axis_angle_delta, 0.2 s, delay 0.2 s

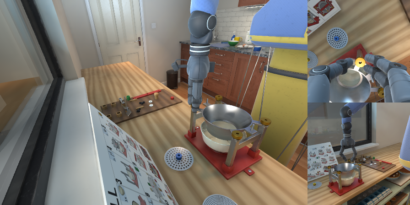R 662 -63 176, 0 0 -100, -70 -71 0, 28, tips 0 -26 176, 15 24 177, -15 24 178. Base. Camera 1030 261 455, -44 -75 -49, -84 54 -6

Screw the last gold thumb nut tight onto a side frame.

position: -0.2 0.0 -0.2; rotation: 0.00 0.00 1.00 31.8; gripper: 2.9; thumb: 0.0 0.0 0.0; index: 0.0 0.1 0.1; middle: 0.0 0.1 0.0
base: 0.0 0.0 0.0
